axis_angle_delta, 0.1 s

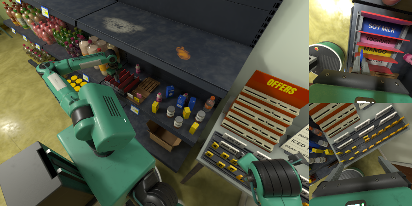R 357 -409 372, 41 -9 -91, -21 -98 0, 110. L 422 531 103, 0 0 -100, 99 16 0, 5. Base. Camera 40 -248 916, 43 41 -81, 71 -70 2

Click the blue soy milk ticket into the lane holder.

right position: 0.0 0.0 0.0
left position: -2.4 5.5 0.0; rotation: 0.96 0.26 0.06 0.2; gripper: 0.0
base: 0.0 0.0 0.0
